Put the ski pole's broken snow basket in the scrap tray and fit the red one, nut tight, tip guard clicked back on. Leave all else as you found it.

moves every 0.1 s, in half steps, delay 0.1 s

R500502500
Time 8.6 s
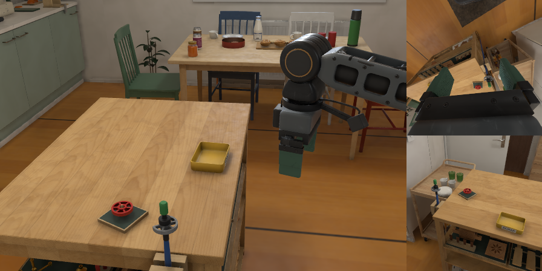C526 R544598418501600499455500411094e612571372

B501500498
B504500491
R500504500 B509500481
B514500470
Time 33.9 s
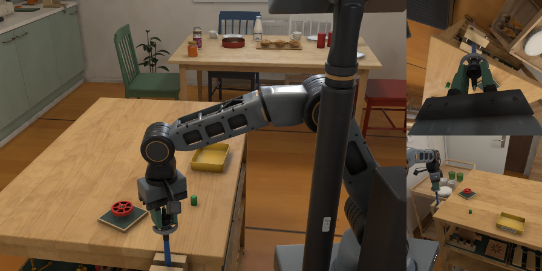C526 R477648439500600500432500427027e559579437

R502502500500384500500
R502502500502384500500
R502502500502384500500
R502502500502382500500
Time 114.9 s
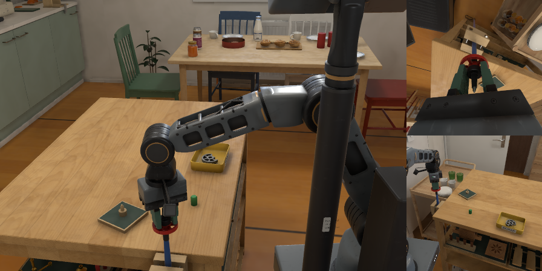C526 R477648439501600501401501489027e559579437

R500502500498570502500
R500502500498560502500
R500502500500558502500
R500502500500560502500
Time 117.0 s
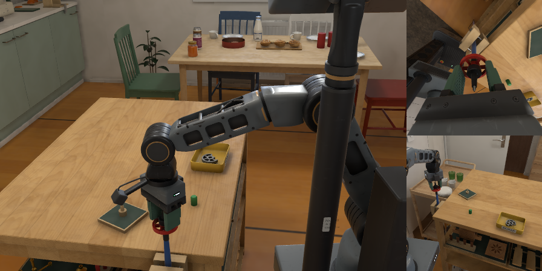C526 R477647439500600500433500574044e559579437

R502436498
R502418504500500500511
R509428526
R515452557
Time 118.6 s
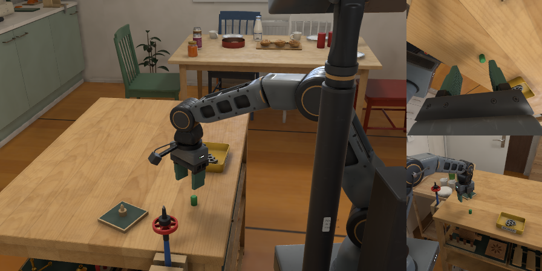C526 R491658491500600500432500573055e561580454

R508548536
R505530522
R504516510
R502508504
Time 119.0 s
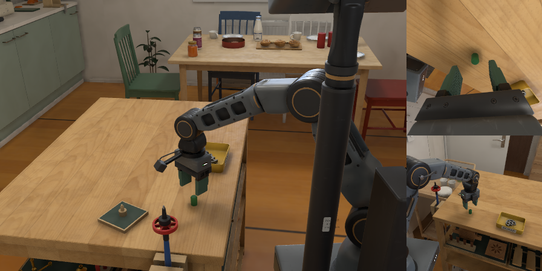C526 R492665497500600500432500573055e559582457

hold
R500504500
hold
hold
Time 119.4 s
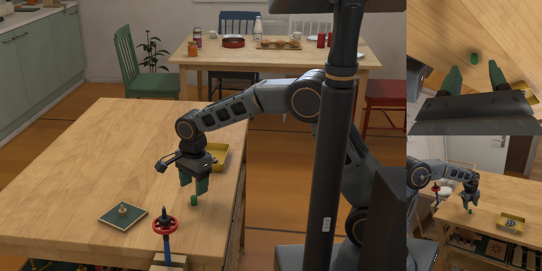C526 R492665497500600500432500573055e559582457

R498518500500500500485
R498536500
R498546500
R498546498
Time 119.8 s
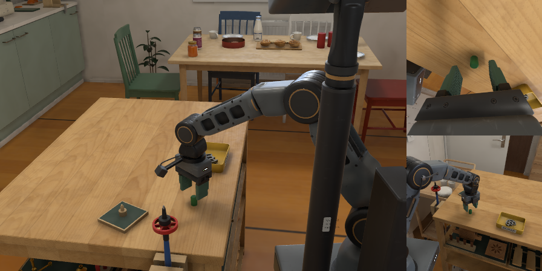C526 R492671497500600500432500573053e557584458

R500542498
R500536500
R500520500
R500510500
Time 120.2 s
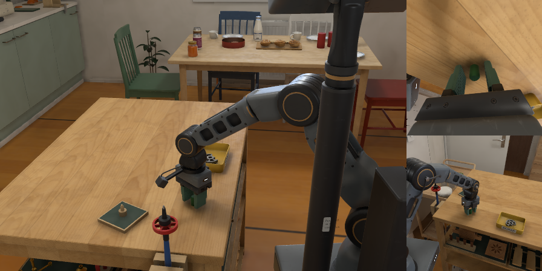C526 R492677497500600500432500573040e555586460

hold
R500502500500500500460
hold
hold
hold
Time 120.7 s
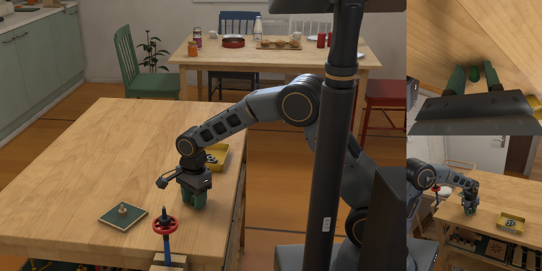C526 R492677497500600500432500573033e555586460

hold
hold
hold
hold
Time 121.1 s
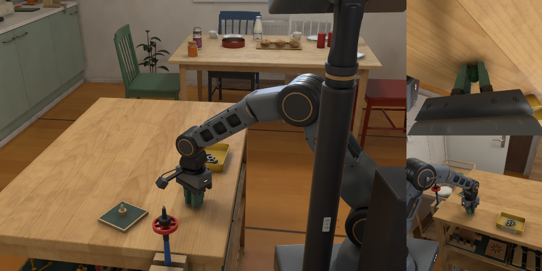C526 R492677497500600500432500573018e555586460

R500482500
R498456498
R497426486
R492410468
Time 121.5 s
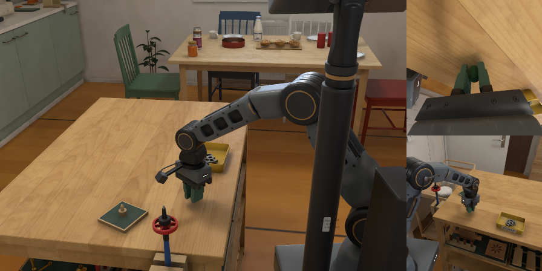C526 R492669496500600500432500573018e558583458

R488406449
R483408437
R481410431
R481412429
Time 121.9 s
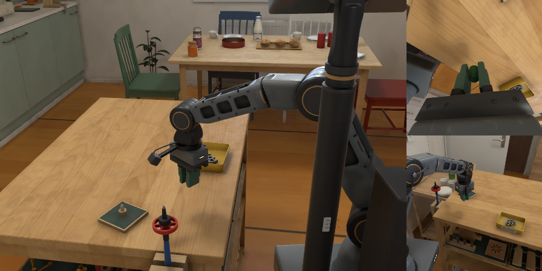C526 R488646482500600501432499573018e563578450

R482418425
R478424417
R474438407
R473456399
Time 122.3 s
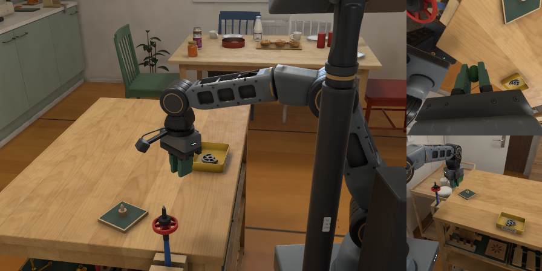C526 R484633467500600501432499573018e566576444

R471476395498500500500
R471490393
R475504403
R478514419
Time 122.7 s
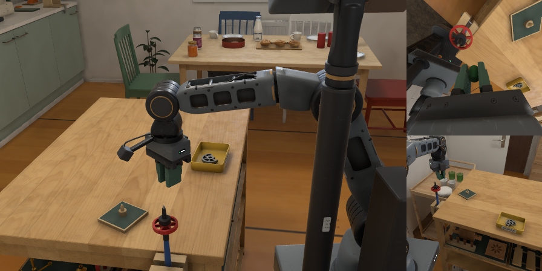C526 R478629444500600500432500573018e563577438

R486526451
R493528480
R498520496
R500510500
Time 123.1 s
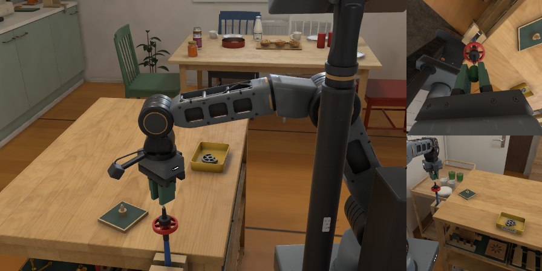C526 R477633439500600500432500573018e561578437

hold
hold
R500510502
R500518500
R500526500
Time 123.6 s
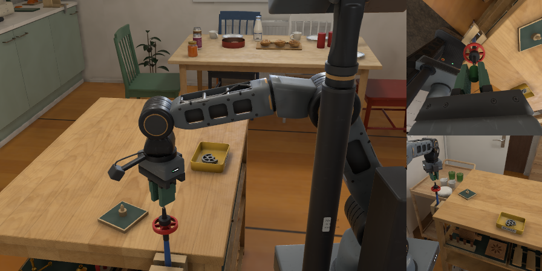C526 R477635439500600500432500573018e561578437

R500530500
R500528500
R500522500
R500518500
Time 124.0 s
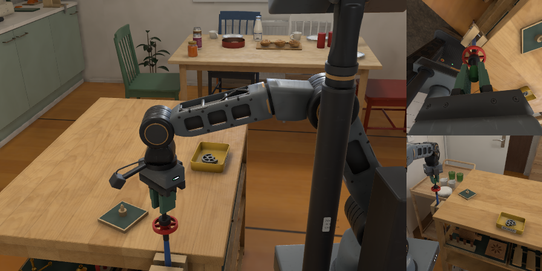C526 R477640439500600500432500573018e561578437

R500516500
R500516500
R500518500
R500512500
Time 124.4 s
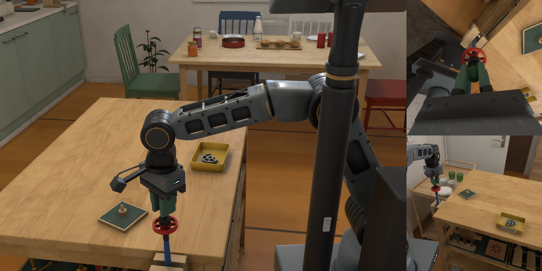C526 R477641439499600500432500573018e560578437

R500506500
R500502500
R500500500
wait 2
R500498500500500500522
hold
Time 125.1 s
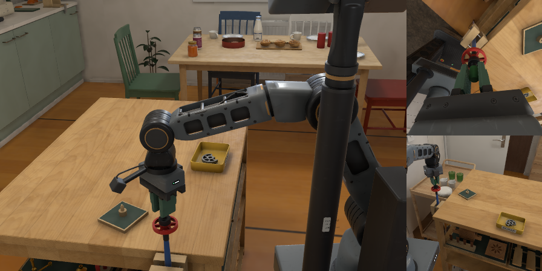C526 R477641439500600500432500573018e560578437

hold
hold
R500504500
hold
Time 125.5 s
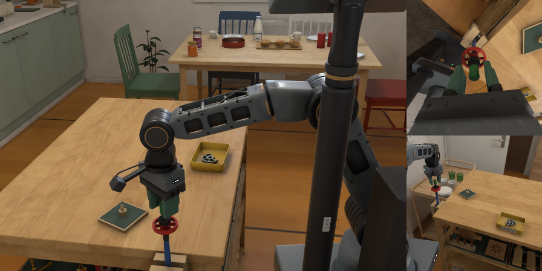C526 R477640439500600500432500573040e561578437

R500496500500500500540
R500480498500500500540
R502456498500500500540
R506434500500500500536
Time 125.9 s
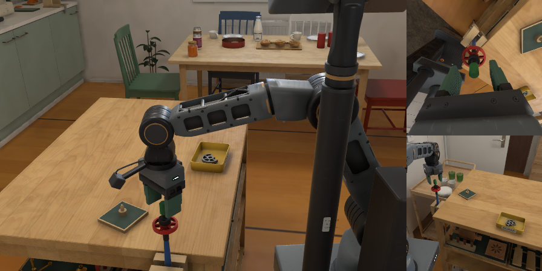C526 R477636439500600500432500573067e561578437

R516422501
R534420500
R546428498
R548442498
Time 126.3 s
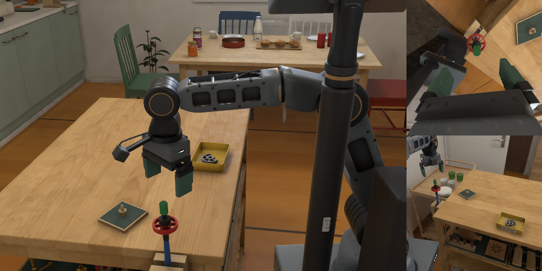C526 R483619439500600500432500573094e568575437

R540458498
R530472497
R518484499
hold
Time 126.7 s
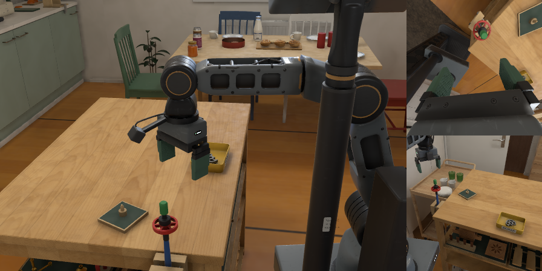C526 R490612439500600500432500573094e574573436

hold
hold
hold
hold
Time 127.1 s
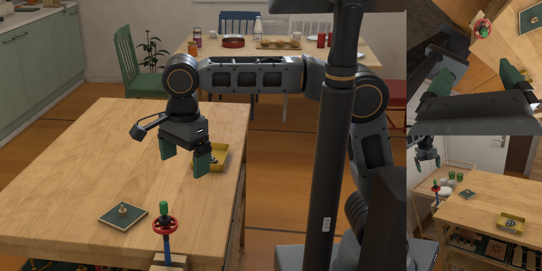C526 R490612439500600500432500573094e574573436

hold
hold
hold
hold
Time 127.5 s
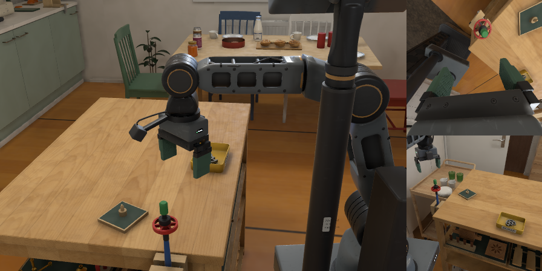C526 R489612439500600500432500573094e574573436

done
